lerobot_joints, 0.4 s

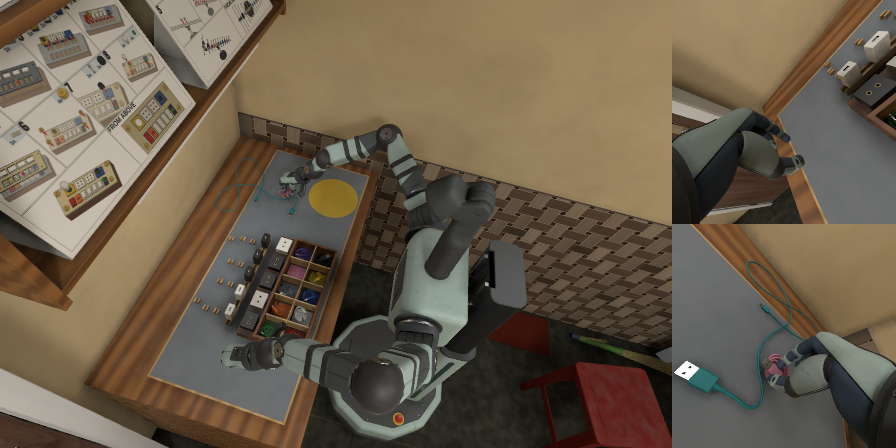R joints 123 53 31 93 34 11 -40, 571 -397 33, 2 1 -100, 97 -25 1, 3, tips 13 29 104, 13 52 105, 6 36 54, -8 34 49. L joints 160 32 6 119 21 -1 -24, 501 291 160, 0 0 -100, -100 0 0, 14, tips 13 -21 104, 13 -58 105, 5 -37 62, -8 -34 55. Torso joints 639. Base. Camera 292 559 1224, 4 -59 -81, -97 -21 10
{"right_j1.pos": 123.3, "right_j2.pos": 53.5, "right_j3.pos": 31.4, "right_j4.pos": 92.8, "right_j5.pos": 33.6, "right_j6.pos": 11.4, "right_j7.pos": -39.6, "right_grip.pos": 4, "right_thumb_x.pos": 12.7, "right_thumb_y.pos": 28.5, "right_thumb_z.pos": 104.4, "right_index_x.pos": 12.8, "right_index_y.pos": 52.3, "right_index_z.pos": 105.2, "right_middle_x.pos": 5.7, "right_middle_y.pos": 36.5, "right_middle_z.pos": 54.3, "right_ring_x.pos": -8.1, "right_ring_y.pos": 34.1, "right_ring_z.pos": 49.2, "left_j1.pos": 160.4, "left_j2.pos": 31.5, "left_j3.pos": 5.6, "left_j4.pos": 119.2, "left_j5.pos": 21.4, "left_j6.pos": -0.9, "left_j7.pos": -24.3, "left_grip.pos": 17, "left_thumb_x.pos": 12.9, "left_thumb_y.pos": -20.8, "left_thumb_z.pos": 104.1, "left_index_x.pos": 12.5, "left_index_y.pos": -58.2, "left_index_z.pos": 105.0, "left_middle_x.pos": 5.5, "left_middle_y.pos": -36.7, "left_middle_z.pos": 61.9, "left_ring_x.pos": -8.3, "left_ring_y.pos": -34.0, "left_ring_z.pos": 55.1, "t1.pos": 639.0, "forward.pos": 0.0, "left.pos": 0.0, "turn_left.pos": 0.0}

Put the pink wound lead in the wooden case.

{"right_j1.pos": 132.1, "right_j2.pos": 53.8, "right_j3.pos": 31.4, "right_j4.pos": 96.2, "right_j5.pos": 40.0, "right_j6.pos": 8.0, "right_j7.pos": -39.2, "right_grip.pos": 0, "right_thumb_x.pos": 13.7, "right_thumb_y.pos": 39.4, "right_thumb_z.pos": 101.2, "right_index_x.pos": 14.8, "right_index_y.pos": 42.1, "right_index_z.pos": 101.5, "right_middle_x.pos": 5.6, "right_middle_y.pos": 36.9, "right_middle_z.pos": 53.2, "right_ring_x.pos": -8.1, "right_ring_y.pos": 34.6, "right_ring_z.pos": 48.2, "left_j1.pos": 160.4, "left_j2.pos": 31.6, "left_j3.pos": 5.6, "left_j4.pos": 119.3, "left_j5.pos": 21.4, "left_j6.pos": -0.9, "left_j7.pos": -24.3, "left_grip.pos": 17, "left_thumb_x.pos": 12.9, "left_thumb_y.pos": -20.6, "left_thumb_z.pos": 104.5, "left_index_x.pos": 12.4, "left_index_y.pos": -57.9, "left_index_z.pos": 104.9, "left_middle_x.pos": 5.4, "left_middle_y.pos": -36.8, "left_middle_z.pos": 62.1, "left_ring_x.pos": -8.3, "left_ring_y.pos": -33.9, "left_ring_z.pos": 54.9, "t1.pos": 639.0, "forward.pos": 0.0, "left.pos": 0.0, "turn_left.pos": 0.0}
